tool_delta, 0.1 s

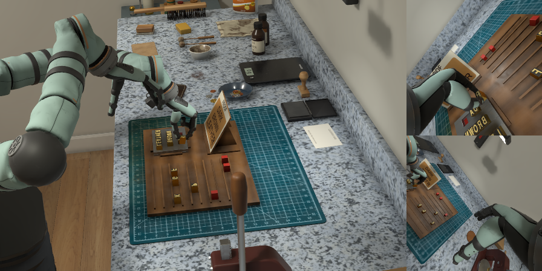R -181 626 1247, 0 100 0, 96 0 27, 81, tips 13 -10 103, 18 89 104, 3 90 105. L -112 882 1576, -17 99 -2, -98 -17 -9, 4, tips 12 -28 104, 13 -51 105, 5 -38 53. Base. Camera 952, -3 49 87, 100 6 0

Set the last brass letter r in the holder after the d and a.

R500500500 L459502502497500500496t501487495i502513495m500501501 B500500500
